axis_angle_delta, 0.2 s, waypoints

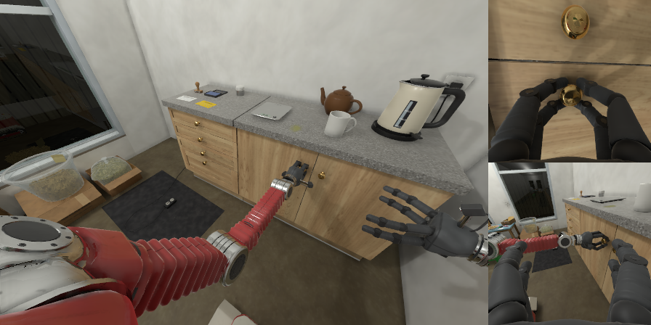R 563 -121 815, 26 95 -19, 96 -28 -7, 126, tips 18 -74 147, 18 74 147, -18 74 147, -18 -74 147. L 831 123 638, 97 -11 -22, -22 -2 -97, 11, tips 19 17 147, 18 -10 147, -18 -9 146, -18 10 147. Camera 161 45 1178, 65 41 -64, 53 -85 0

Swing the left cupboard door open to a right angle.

right position: 0.0 0.0 0.0
left position: -0.2 0.0 0.0; rotation: -0.30 0.60 -0.74 0.2; gripper: 0.8; thumb: 0.0 0.0 0.0; index: 0.0 0.1 0.0; middle: 0.0 0.3 0.1; ring: 0.0 -0.6 0.0
